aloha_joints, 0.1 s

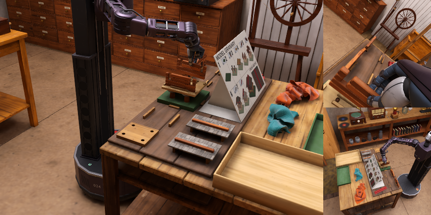R joints 79 55 -87 80 119 -65 -61, 515 -214 178, -5 2 -100, 21 98 1, 6, tips 13 30 105, 20 48 105, 5 49 105, -9 36 47, -18 35 43. Torso joints 752. Base. Camera 834 -1676 778, -26 83 -49, 95 31 3
[1.383, 0.954, -1.510, 1.396, 2.073, -1.137, -1.067, 0.07, 0.013, 0.030, 0.105, 0.020, 0.048, 0.105, 0.005, 0.049, 0.105, -0.009, 0.036, 0.047, -0.018, 0.035, 0.043, 0.752, 0.000, 0.000, 0.000]

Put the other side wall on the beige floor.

[1.371, 0.948, -1.505, 1.362, 2.085, -1.171, -1.123, 0.00, 0.014, 0.040, 0.102, 0.019, 0.043, 0.104, 0.005, 0.044, 0.103, -0.009, 0.036, 0.046, -0.018, 0.035, 0.043, 0.752, 0.000, 0.000, 0.000]
